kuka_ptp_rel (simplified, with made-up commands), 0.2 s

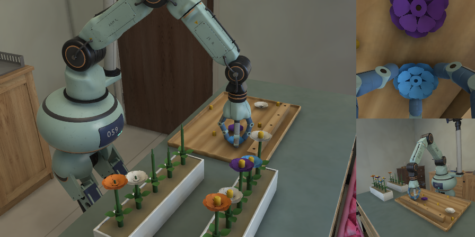R joints -9 40 92 -2 40 17, 524 86 23, 0 0 -100, 99 -12 0, 50, tips 0 -33 147, 29 17 147, -29 16 147. Torso joints 274. Base. Camera 918 -985 699, -44 77 -46, 87 48 -3

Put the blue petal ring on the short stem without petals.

PTP_REL {A1 0.00, A2 -0.67, A3 0.12, A4 0.02, A5 0.54, A6 -0.02}
GRIP(34.9)
SET_thumb({thumb_x 0.0, thumb_y 1.5, thumb_z -0.8})
SET_index({index_x -2.4, index_y -1.1, index_z -1.8})
SET_middle({middle_x 2.4, middle_y -1.2, middle_z -1.8})
